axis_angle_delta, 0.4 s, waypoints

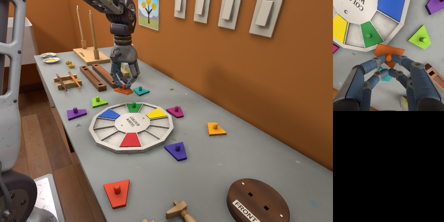R 745 309 879, 1 -1 -100, -68 74 -1, 8, tips 18 -12 146, 18 13 146, -18 6 144, -18 -6 144. Camera 452 -352 1201, 51 68 -53, 82 -58 4

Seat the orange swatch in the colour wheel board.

position: 0.4 -6.4 1.0; rotation: -0.02 -0.03 -1.00 40.4; gripper: 0.0; thumb: 0.0 1.4 -0.6; index: 0.0 -1.9 -0.9; middle: 0.0 -1.3 -0.6; ring: 0.0 1.3 -0.6
